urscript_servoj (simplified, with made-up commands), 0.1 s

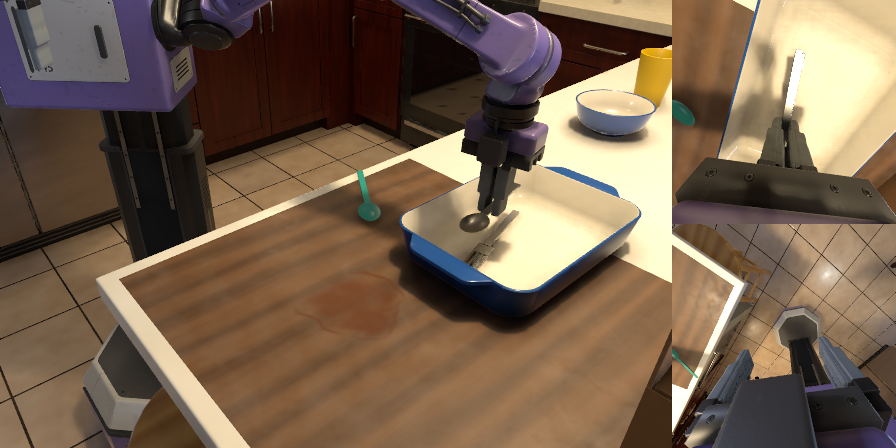R joints 139 1 72 76 106 109 -148, 416 81 1190, 0 0 -100, 0 -100 0, 94. L joints 135 42 -43 54 32 -82 -68, 397 728 992, 0 -1 -100, 53 85 -1, 10. Torso joints 750. Camera 1085 581 1398, -83 -9 -55, -10 99 -1
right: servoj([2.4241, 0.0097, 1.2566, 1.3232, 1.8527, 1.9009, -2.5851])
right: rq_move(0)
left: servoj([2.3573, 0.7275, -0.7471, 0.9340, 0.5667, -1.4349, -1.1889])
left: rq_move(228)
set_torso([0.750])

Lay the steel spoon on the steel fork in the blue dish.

right: servoj([2.4247, 0.0132, 1.2566, 1.3274, 1.8529, 1.9004, -2.5845])
left: servoj([2.2714, 0.7600, -0.7261, 0.9096, 0.5912, -1.3727, -1.2046])
left: rq_move(239)
